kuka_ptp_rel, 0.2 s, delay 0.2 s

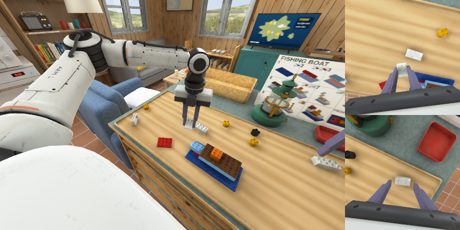R joints 100 20 -110 35 -71 89 -3, 641 -285 70, 0 0 -100, 27 -96 0, 77. L joints 110 42 -107 98 104 -84 72, 474 205 72, 0 0 -100, 32 -95 0, 31. Torso joints 276. Base. Camera 138 50 433, 61 45 -65, 59 -80 0

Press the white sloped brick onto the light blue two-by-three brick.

R: PTP_REL {A1 -0.01, A2 -0.07, A3 -0.01, A4 -0.07, A5 -0.01, A6 0.02, A7 0.00}
L: PTP_REL {A1 0.89, A2 -0.35, A3 -0.05, A4 1.78, A5 0.54, A6 0.21, A7 10.05}
L: GRIP(15.4)
